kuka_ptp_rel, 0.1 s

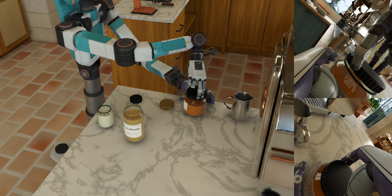R joints 89 18 -85 56 50 -105 95, 671 -207 112, -10 -6 -99, 41 -91 1, 79, tips 3 2 122, 26 95 122, 8 97 123, -8 29 64, -17 31 56. L joints 41 -5 -41 64 5 -15 102, 672 -199 53, 30 -94 -15, -95 -30 0, 93, tips 14 30 112, 21 -120 108, 4 -122 112, -13 -122 108, -29 -116 86. Torso joints 477. Camera 877 -1378 909, -29 76 -58, 94 34 -4

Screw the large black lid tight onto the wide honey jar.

R: PTP_REL {A1 0.07, A2 0.05, A3 0.03, A4 0.11, A5 0.02, A6 -0.09, A7 0.00}
R: GRIP(76.6)
R: SET_thumb({thumb_x -1.9, thumb_y -10.2, thumb_z 0.0})
R: SET_index({index_x 1.0, index_y 5.0, index_z -1.0})
R: SET_middle({middle_x 0.0, middle_y 6.0, middle_z 0.0})
L: PTP_REL {A1 -0.03, A2 0.01, A3 0.01, A4 0.09, A5 -0.02, A6 -0.04, A7 -0.01}
L: SET_index({index_x 0.0, index_y 3.1, index_z 2.1})
L: SET_middle({middle_x 0.0, middle_y 3.6, middle_z 2.1})
L: SET_ring({ring_x 0.0, ring_y 3.6, ring_z 2.5})
L: SET_little({little_x 0.1, little_y 3.6, little_z 2.6})
